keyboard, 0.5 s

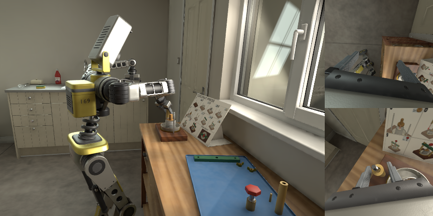R 57 409 1511, 42 75 52, 78 0 -63, 46. L -233 265 1659, 0 100 0, 100 0 1, 110. Base. Camera 546, 1 24 97, 100 -3 0

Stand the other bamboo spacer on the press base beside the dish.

R> r60 s1
